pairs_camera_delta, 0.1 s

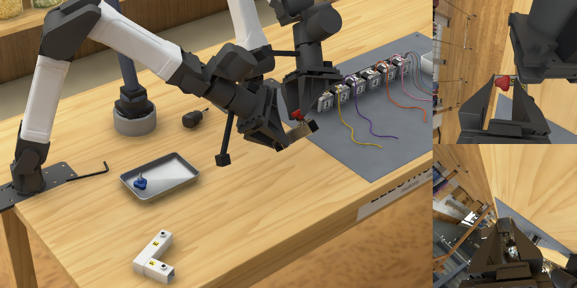R 131 0 1487, 80 42 43, -56 29 77, 25. L 166 -65 1480, 7 98 -18, -45 20 87, 40. Camera 986, 2 -80 -60

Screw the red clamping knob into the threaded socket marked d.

R: position x=-1 y=+0 z=+2 rotation rx=+0.1 ry=-0.5 rz=+0.0 grip=-10 | L: position x=+2 y=+0 z=-2 rotation rx=+0.9 ry=+1.6 rz=-0.3 grip=-15
